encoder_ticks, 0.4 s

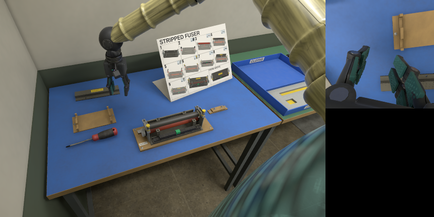R joints 111 30 43 88 -66 -57 85, 833 -203 108, -1 0 -100, 67 74 -1, 52. Torso joints 703. Base. Camera 174 101 671, 55 -47 -69, -63 -78 3
3309,2386,2538,3045,1292,1396,3015,52,703,0,0,2048

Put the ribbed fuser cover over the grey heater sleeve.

3244,2285,2538,2835,1391,1375,3269,52,702,0,0,2048
